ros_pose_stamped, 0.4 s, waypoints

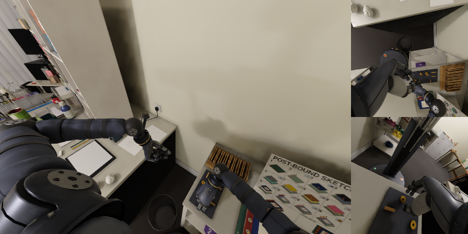R 365 -6 49, 0 0 -100, -96 28 0, 31, tips 15 24 125, 24 70 126, 6 70 126, -10 40 66, -21 39 60. L 388 235 305, 33 -81 -49, 19 -45 87, 17, tips 15 -31 125, 24 -62 126, 6 -63 125, -10 -40 66, -21 -39 60. Base. Camera 125 42 809, 67 37 -64, 48 -88 0
right_pose: {position: {x: 0.3647, y: -0.0064, z: 0.0490}, orientation: {x: -0.598, y: 0.801, z: 0.000, w: 0.002}}
right_gripper: {position: 0.0308}
right_thumb: {thumb_x: 0.0154, thumb_y: 0.0241, thumb_z: 0.1246}
right_index: {index_x: 0.0235, index_y: 0.0699, index_z: 0.1256}
right_middle: {middle_x: 0.0058, middle_y: 0.0698, middle_z: 0.1256}
right_ring: {ring_x: -0.0099, ring_y: 0.0402, ring_z: 0.0665}
right_little: {little_x: -0.0215, little_y: 0.0389, little_z: 0.0601}
left_pose: {position: {x: 0.3882, y: 0.2352, z: 0.3046}, orientation: {x: 0.846, y: 0.167, z: 0.098, w: 0.497}}
left_gripper: {position: 0.0166}
left_thumb: {thumb_x: 0.0148, thumb_y: -0.0309, thumb_z: 0.1246}
left_index: {index_x: 0.0240, index_y: -0.0623, index_z: 0.1256}
left_middle: {middle_x: 0.0064, middle_y: -0.0627, middle_z: 0.1250}
left_ring: {ring_x: -0.0095, ring_y: -0.0403, ring_z: 0.0663}
left_little: {little_x: -0.0210, little_y: -0.0388, little_z: 0.0599}
base: {forward: 0.0000, left: 0.0000, turn_left: 0.000}

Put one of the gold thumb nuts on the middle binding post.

right_pose: {position: {x: 0.3622, y: -0.0109, z: 0.0222}, orientation: {x: -0.597, y: 0.802, z: 0.000, w: 0.001}}
right_gripper: {position: 0.0303}
right_index: {index_x: 0.0235, index_y: 0.0698, index_z: 0.1257}
right_ring: {ring_x: -0.0100, ring_y: 0.0401, ring_z: 0.0669}
right_little: {little_x: -0.0212, little_y: 0.0389, little_z: 0.0602}
left_gripper: {position: 0.0165}
left_thumb: {thumb_x: 0.0155, thumb_y: -0.0315, thumb_z: 0.1238}
left_index: {index_x: 0.0240, index_y: -0.0622, index_z: 0.1256}
left_middle: {middle_x: 0.0064, middle_y: -0.0628, middle_z: 0.1250}
left_ring: {ring_x: -0.0095, ring_y: -0.0404, ring_z: 0.0664}
left_little: {little_x: -0.0208, little_y: -0.0388, little_z: 0.0599}
